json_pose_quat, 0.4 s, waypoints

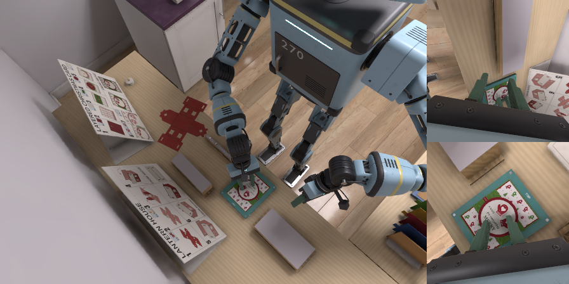R 462 103 839, 18 39 -91, 92 -40 1, 34. L 395 288 922, 50 -16 -85, 81 -26 53, 40. Camera 705 331 1974, -22 -36 -91, -73 68 -10
{"right": {"position": [0.462, 0.103, 0.839], "rotation": [0.115, -0.816, -0.536, -0.184], "gripper": 0.034}, "left": {"position": [0.395, 0.288, 0.922], "rotation": [0.220, 0.778, 0.566, 0.163], "gripper": 0.040}}

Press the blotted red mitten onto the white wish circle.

{"right": {"position": [0.459, 0.104, 0.830], "rotation": [0.119, -0.817, -0.532, -0.189]}, "left": {"position": [0.395, 0.288, 0.923]}}
